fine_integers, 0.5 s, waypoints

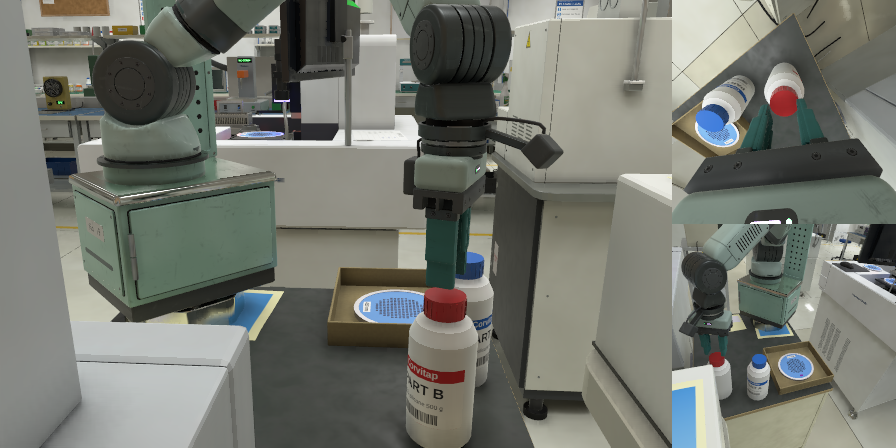R 486 73 200, 0 0 -100, 39 -92 0, 36. Camera 829 -372 410, -73 62 -28, 65 76 -1
48587,7320,19980,-30776,-6281,1,3574

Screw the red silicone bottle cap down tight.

48590,7300,28267,-30781,-6252,47,9351
